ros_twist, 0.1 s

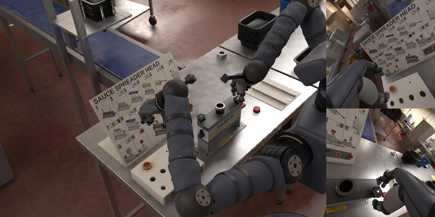R 374 -20 171, 1 0 -100, 79 -62 0, 39, tips 15 20 124, 24 74 125, 6 74 125, -10 40 66, -21 39 60. L 461 338 248, 0 0 -100, -100 -8 0, 44, tips 15 -17 124, 24 -76 125, 6 -76 125, -10 -40 66, -22 -39 59. Base. Camera -195 908 1070, 55 -51 -66, -73 -68 -9

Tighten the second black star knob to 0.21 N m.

right_twist: {linear: {x: -0.003, y: 0.007, z: -0.026}, angular: {x: 0.00, y: 0.00, z: 0.00}}
right_gripper: {position: 0.033}
right_thumb: {thumb_x: -0.010, thumb_y: -0.064, thumb_z: 0.010}
right_index: {index_x: 0.000, index_y: 0.025, index_z: 0.000}
right_middle: {middle_x: 0.000, middle_y: 0.025, middle_z: 0.010}
right_ring: {ring_x: -0.010, ring_y: 0.000, ring_z: 0.020}
right_little: {little_x: 0.010, little_y: 0.000, little_z: 0.020}
left_twist: {linear: {x: 0.000, y: 0.000, z: 0.000}, angular: {x: 0.00, y: 0.00, z: 0.00}}
left_gripper: {position: 0.045}
left_thumb: {thumb_x: 0.000, thumb_y: 0.000, thumb_z: 0.000}
left_index: {index_x: 0.000, index_y: 0.000, index_z: 0.000}
left_middle: {middle_x: 0.000, middle_y: 0.000, middle_z: 0.000}
left_ring: {ring_x: 0.000, ring_y: 0.000, ring_z: 0.000}
left_little: {little_x: 0.000, little_y: 0.000, little_z: 0.000}
cmd_vel: {linear: {x: 0.000, y: 0.000}, angular: {z: 0.00}}
